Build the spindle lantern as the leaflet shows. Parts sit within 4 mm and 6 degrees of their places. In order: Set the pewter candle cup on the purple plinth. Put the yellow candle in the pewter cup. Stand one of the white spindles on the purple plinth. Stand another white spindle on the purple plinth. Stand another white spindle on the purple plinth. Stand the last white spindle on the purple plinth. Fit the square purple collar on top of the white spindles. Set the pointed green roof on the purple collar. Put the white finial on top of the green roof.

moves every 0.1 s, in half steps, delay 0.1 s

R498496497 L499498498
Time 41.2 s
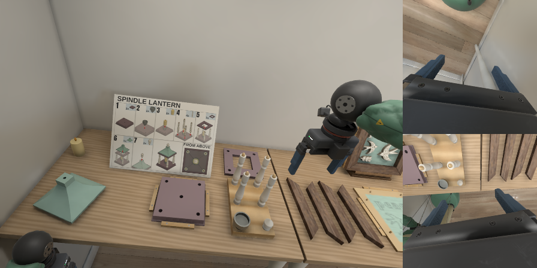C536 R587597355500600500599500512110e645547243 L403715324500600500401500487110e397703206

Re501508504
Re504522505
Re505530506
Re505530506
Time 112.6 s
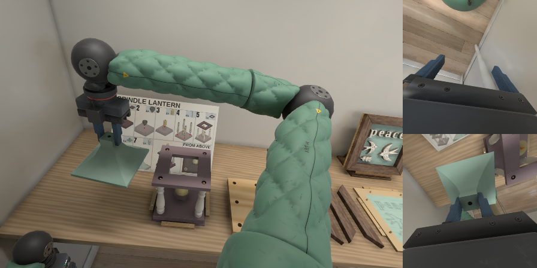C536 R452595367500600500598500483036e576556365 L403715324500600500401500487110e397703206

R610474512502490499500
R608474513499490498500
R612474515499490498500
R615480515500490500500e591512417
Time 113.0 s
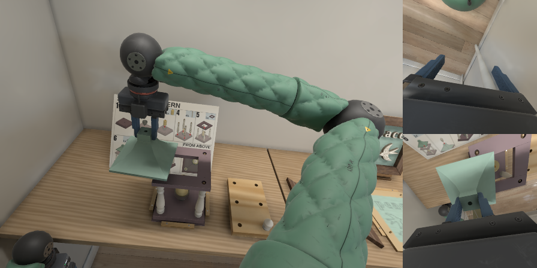C536 R475590370500600500599500490036e597556351 L403715324500600500401500487110e397703206

R603494512500492500500e581514421
R582512507
R554526506500498497500
R524530502
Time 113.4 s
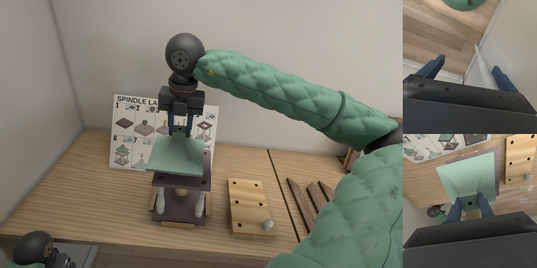C536 R497590373500600500600500495036e613559336 L403715324500600500401500487110e397704206

R506522501
hold
R498498497
hold
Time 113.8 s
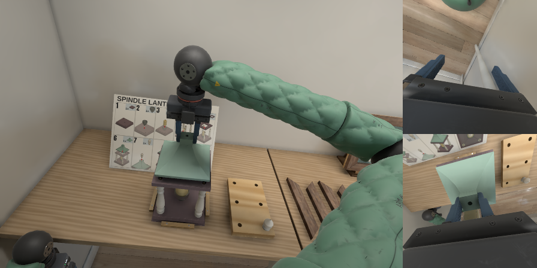C536 R500595374501600500600499496036e616562333 L403715324500600500401500487110e397704206

hold
hold
hold
hold
hold
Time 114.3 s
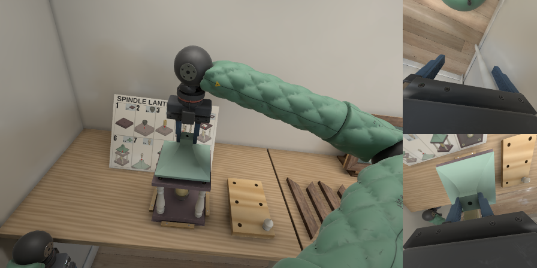C536 R500595374501600500600499496036e616562333 L403715324500600500401500488110e397704206

R496494498
hold
hold
R498496497
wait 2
R498500497500498500500
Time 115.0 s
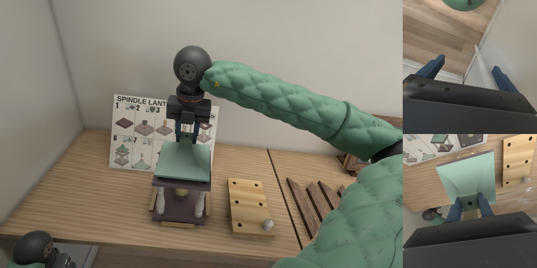C536 R500595374501600500600499496036e616562333 L403715324500600500401500488110e397704206

R499508496
R500512497
R500514497501500502500
R498514497
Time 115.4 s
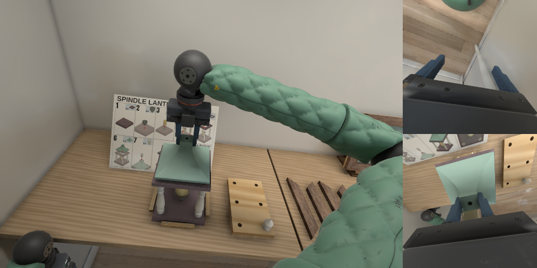C536 R501597374500600500600500497036e616563333 L403715324500600500401500488110e397704206

R498514497
hold
hold
hold
hold
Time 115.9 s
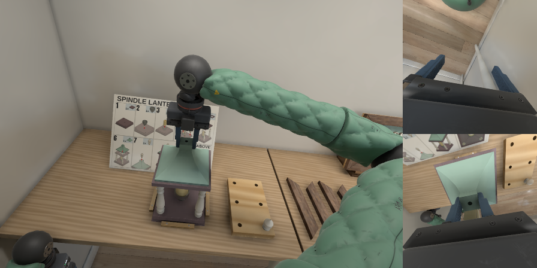C536 R500600374500600501600500497036e617564332 L403715324500600500401500488110e397704206

hold
R498502497500500500534
hold
hold
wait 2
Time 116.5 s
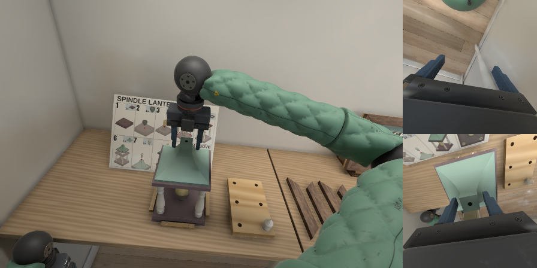C536 R500600374500600501600500497069e617565332 L403715324500600500401500488110e397704206

hold
hold
R498494497
R499482498
R500462497
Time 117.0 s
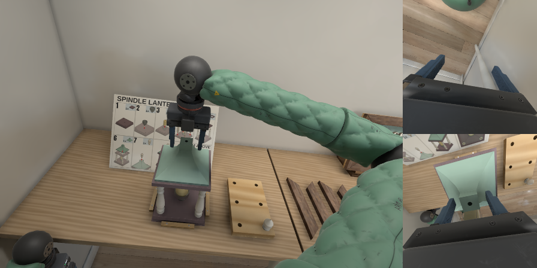C536 R500600374500600501600500497070e617565332 L403715324500600500401500487110e397704206

R506444495e504480495
R516434491e508474487
R531444485
R548464480
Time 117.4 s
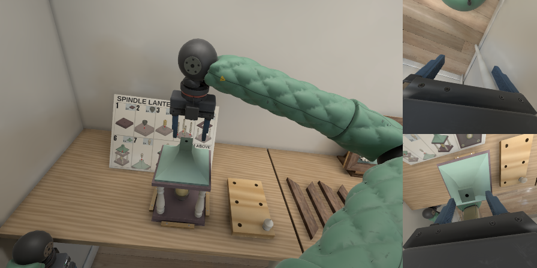C536 R503589373500600501600500497070e617561331 L403715324500600500401500488110e397703206

R564494476
R578522471
R584542466
R589554465
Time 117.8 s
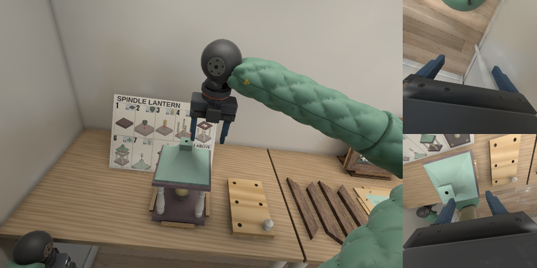C536 R517590368500600501600500497070e626562319 L403715324500600500401500488110e397704206

R589556465
R589556465
R590556464
R590556467
